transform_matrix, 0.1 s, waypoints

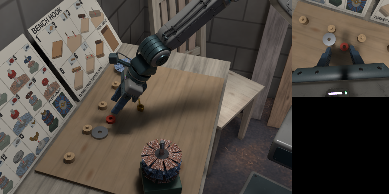R 621 384 98, 41 33 -85, 64 -77 1, 48. Base. Camera 118 955 767, 43 -63 -65, -82 -57 1
matrix: 0.651 0.636 0.414 0.621 0.546 -0.772 0.327 0.384 0.527 0.013 -0.850 0.098; gripper: 0.048
base: 0.000 0.000 0.000

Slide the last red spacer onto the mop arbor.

matrix: 0.636 0.650 0.416 0.637 0.554 -0.760 0.339 0.378 0.537 0.015 -0.843 0.084
base: -0.001 0.000 0.000
